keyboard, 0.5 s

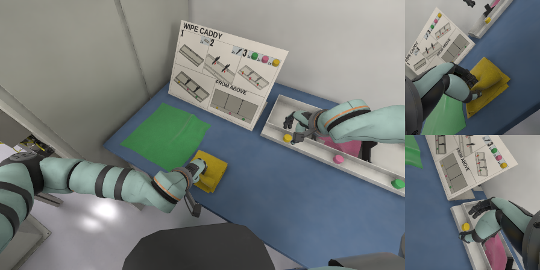R 277 445 317, 0 100 0, 0 0 100, 45, tips 13 11 104, 20 68 106, 5 68 105. L -6 549 224, 8 99 15, -49 17 -85, 13, tips 13 -27 104, 20 -52 106, 6 -53 105. Base. Camera 577, 1 82 57, 100 -1 0

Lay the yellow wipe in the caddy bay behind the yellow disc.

R> x1 L> a12 s21 z15 index 0 -2 0
